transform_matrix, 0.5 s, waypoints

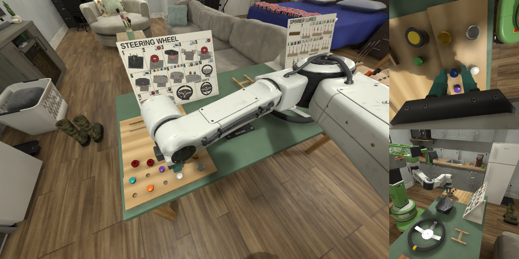R 712 154 22, 0 0 -100, -100 0 0, 34. Base. Camera 512 166 442, 58 -24 -78, -39 -92 0
matrix: 0.005 -1.000 -0.002 0.712 -1.000 -0.005 -0.001 0.154 0.001 0.002 -1.000 0.022; gripper: 0.034
base: 0.000 0.000 0.000

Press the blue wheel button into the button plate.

matrix: 0.004 -1.000 -0.002 0.712 -1.000 -0.004 -0.002 0.154 0.002 0.002 -1.000 0.022; gripper: 0.013
